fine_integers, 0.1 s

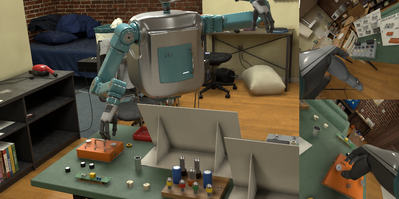R 364 -463 100, 0 0 -100, 59 -81 0, 33, tips 15 22 125, 24 70 125, 6 71 125. L 415 315 493, 0 0 -100, -100 0 0, 96, tips 15 12 123, 21 -106 124, 4 -106 125. Base. Camera 1996 -953 807, -88 37 -31, 41 91 -6
36410,-46341,10014,-29862,-9756,18,3301,1545,2246,12459,2414,7020,12490,615,7073,12478,41512,31484,49264,22203,-22214,0,9600,1519,1200,12309,2118,-10566,12424,409,-10620,12530,0,0,0

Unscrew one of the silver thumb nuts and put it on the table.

36693,-46118,9214,-29856,-9776,23,3261,1545,2346,12459,2413,7026,12488,615,7064,12480,41503,31490,49265,22205,-22213,0,9600,1519,1200,12309,2118,-10566,12424,409,-10620,12530,9,1,1
